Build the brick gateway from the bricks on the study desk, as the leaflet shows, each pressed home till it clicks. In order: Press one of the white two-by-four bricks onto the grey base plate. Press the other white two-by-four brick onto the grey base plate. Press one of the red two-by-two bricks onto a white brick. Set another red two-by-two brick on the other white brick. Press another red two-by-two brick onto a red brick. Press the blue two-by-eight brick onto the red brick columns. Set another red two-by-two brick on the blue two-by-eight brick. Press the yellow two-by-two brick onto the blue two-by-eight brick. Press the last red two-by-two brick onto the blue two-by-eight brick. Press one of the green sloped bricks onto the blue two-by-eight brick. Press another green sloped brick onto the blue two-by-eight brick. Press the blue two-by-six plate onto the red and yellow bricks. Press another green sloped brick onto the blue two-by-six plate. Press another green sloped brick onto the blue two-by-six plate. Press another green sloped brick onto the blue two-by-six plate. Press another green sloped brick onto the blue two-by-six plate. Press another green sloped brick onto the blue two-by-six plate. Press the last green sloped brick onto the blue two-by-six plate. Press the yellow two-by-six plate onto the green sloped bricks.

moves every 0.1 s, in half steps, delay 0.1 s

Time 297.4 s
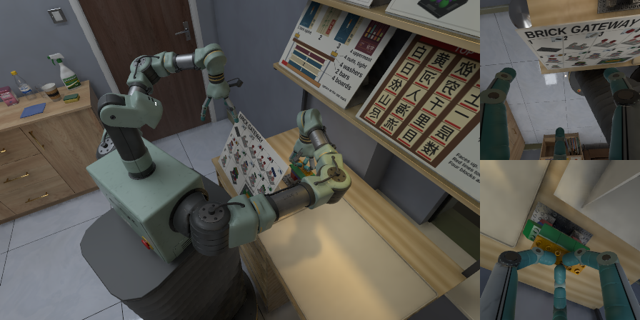C543 R549697442500600500458500591010t500485633i510506633m489506633e549644371 L466650481500600500575500434142t500582647i571459647m429459647e397601490

R499516497t500505500i495497500m504497500
R499522497t500505500m504497500
R499530497t500505500m504498500
R499538497t500505500i497499500
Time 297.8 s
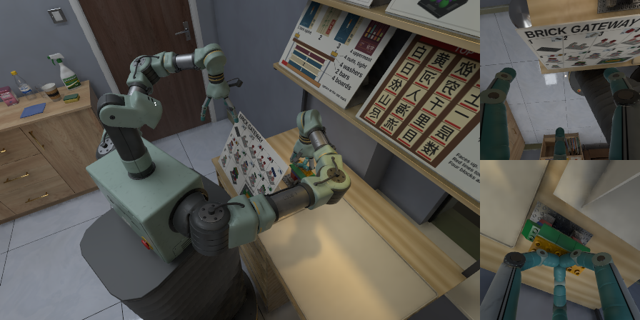C543 R549698442500600500458500591000t500491633i506503632m493504632e549644371 L466649481500600500575500434142t500582647i571459647m429459647e397601490

R500544496t500500499i499500500m501500500
R500550496t500507495i489495492m511494492
Rt500514489i480490482m520489482
R500542496t500519486i475487476m524487476
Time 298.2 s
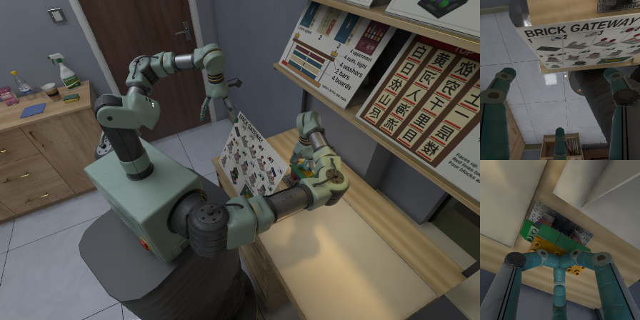C543 R548699443501600501458499591000t500492631i506502630m493503631e549646372 L465649480500600500575500434142t500582647i571459647m429459647e397601490

Ri476487477
hold
hold
R500514496t500514490i479489482m520489482
R501488492t500500501i496498498m504499498
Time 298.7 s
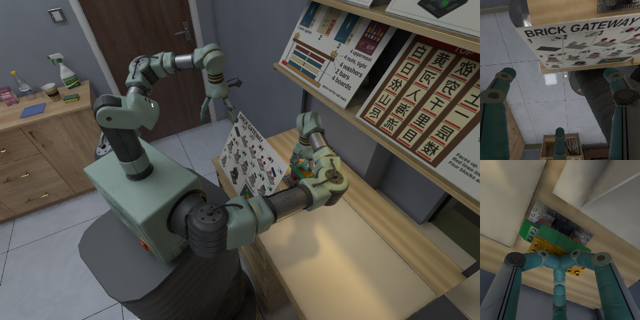C543 R549700443501600502458499591000t500493630i506502630m494502630e549646372 L465649480500600500575500434142t500582647i571459647m429459647e397601490

R505476482t500480508i518511508m482512508
R511466466t500472509i527517509m473517509
R525466435t500475506i525515508m475515508
R538474403t500484502
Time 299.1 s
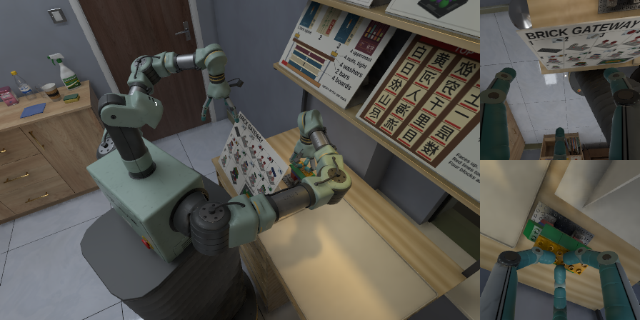C543 R550698441500600500458500591027t500477636i518510636m482511636e550644370 L466650482500600499575500434142t500582647i571459647m429459647e397601490

R551482380t500494500
R560488367t500499500
R563492366
R559492369
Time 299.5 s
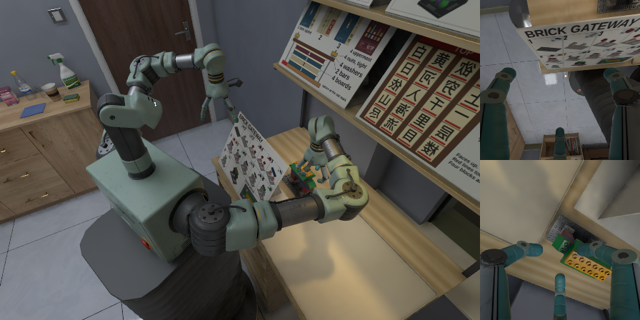C543 R557694424501600500458500591058t500463638i532518639m468519639e556642353 L466649481500600500575500434142t500582647i571459647m429459647e397601490

R552492383t500499500
R543492399t500498501
R533492421
R524494438
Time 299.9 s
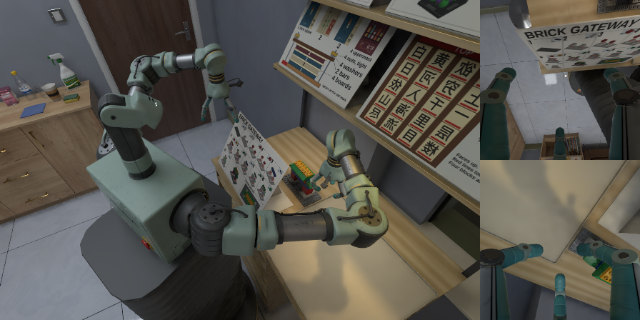C543 R566693404500600500458500591059t500463639i532518639m468519639e559641334 L466649481500600500575500434142t500582647i571459647m429459647e397601490

R514494463
hold
hold
hold
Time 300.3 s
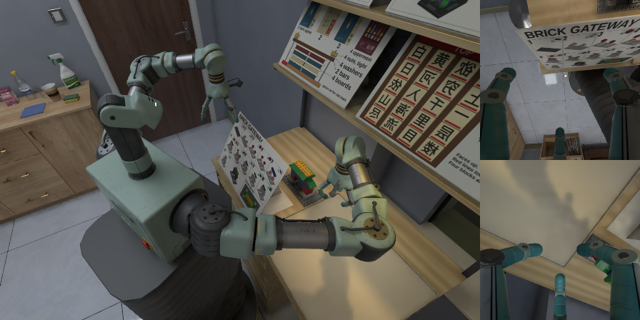C543 R570693397500600500458500591059t500462639i532518639m468519639e559640327 L466649481500600500575500434142t500582647i571459647m429459647e397601490

hold
hold
hold
R496498500
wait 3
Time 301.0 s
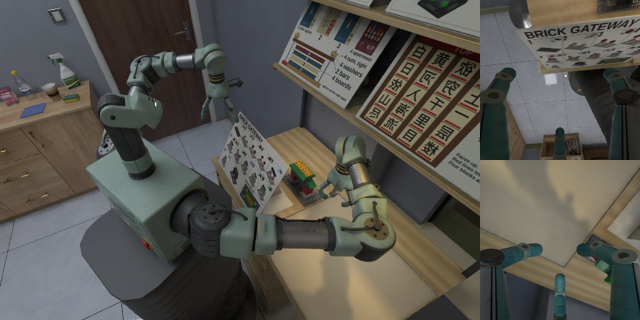C543 R570693397500600500458500591059t500462639i532518639m468519639e559640327 L466649481500600500575500434142t500582647i571459647m429459647e397601490

hold
hold
hold
hold
